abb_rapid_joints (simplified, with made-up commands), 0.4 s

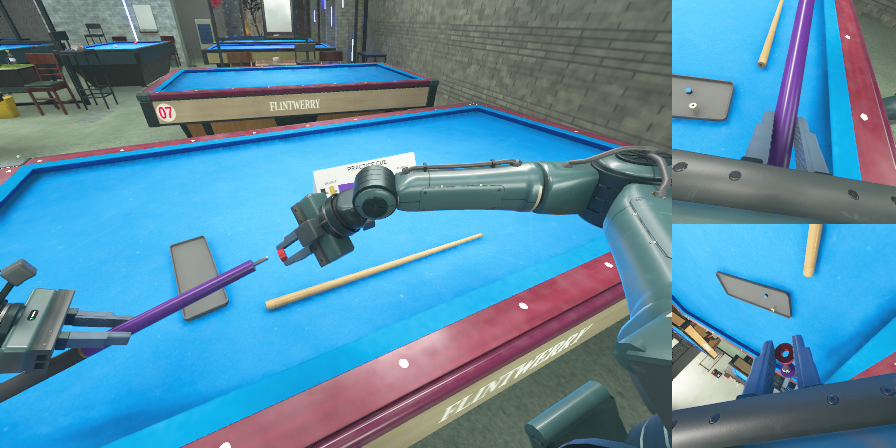R joints 91 56 -98 115 80 -39 -49, 501 -112 208, 44 56 -70, -77 -18 -62, 20. L joints 73 55 -87 84 -41 59 -84, 498 172 146, 0 -83 -56, -100 0 0, 23. Torso joints 372. Base. Head -24 36. Camera 110 -35 555, 74 -33 -59, -41 -91 0
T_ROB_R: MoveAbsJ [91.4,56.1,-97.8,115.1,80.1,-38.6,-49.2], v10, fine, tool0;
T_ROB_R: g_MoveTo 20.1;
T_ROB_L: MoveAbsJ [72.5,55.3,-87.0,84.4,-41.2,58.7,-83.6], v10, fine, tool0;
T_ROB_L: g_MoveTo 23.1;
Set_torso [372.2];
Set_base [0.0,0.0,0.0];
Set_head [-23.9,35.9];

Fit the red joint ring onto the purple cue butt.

T_ROB_R: MoveAbsJ [92.3,53.9,-97.0,116.3,77.4,-40.4,-43.9], v60, fine, tool0;
T_ROB_R: g_MoveTo 0.0;
T_ROB_L: MoveAbsJ [72.7,55.4,-87.1,84.5,-41.4,58.7,-83.3], v10, fine, tool0;
T_ROB_L: g_MoveTo 0.5;
